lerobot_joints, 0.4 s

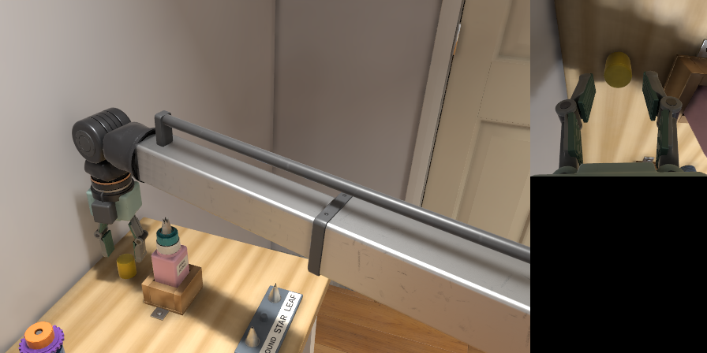R joints 11 92 267 267 0 -92 69, 1024 -190 876, 0 0 -100, -98 -18 0, 50. Torso joints 575. Base. Camera 533 348 1449, 33 -79 -52, -92 -39 1
{"j1.pos": 11.1, "j2.pos": 92.2, "j3.pos": 266.7, "j4.pos": 266.7, "j5.pos": 0.2, "j6.pos": -92.2, "j7.pos": 68.8, "grip.pos": 52, "t1.pos": 575.2, "forward.pos": 0.0, "left.pos": 0.0, "turn_left.pos": 0.0}

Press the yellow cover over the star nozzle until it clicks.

{"j1.pos": 11.1, "j2.pos": 90.8, "j3.pos": 266.3, "j4.pos": 266.3, "j5.pos": 0.2, "j6.pos": -90.8, "j7.pos": 68.8, "grip.pos": 52, "t1.pos": 575.3, "forward.pos": -0.2, "left.pos": 0.0, "turn_left.pos": 0.0}
